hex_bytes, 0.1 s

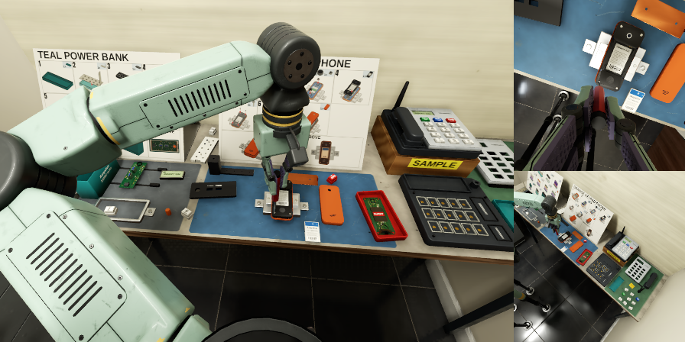R 41 375 345, 0 100 0, 96 0 28, 13. Base. Head 4 45. Camera 1320, 0 71 70, 100 0 0

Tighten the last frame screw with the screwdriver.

80180580080A7FFA7AFFF800800800800800
